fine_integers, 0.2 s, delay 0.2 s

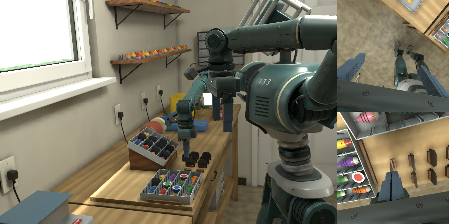R 342 -264 97, 0 0 -100, -36 -93 0, 1. L 314 274 375, 0 0 -100, 0 -100 0, 110. Base. Camera 517 1134 603, -7 -97 -22, -100 8 -5
34231,-26438,9719,-30858,5731,46,102,31372,27362,37541,-31415,0,-1,11000,0,0,0

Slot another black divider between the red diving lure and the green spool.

38223,-19664,11312,-30878,5739,75,2,31383,27388,37537,-31418,-1,-6,11000,1,-3,1
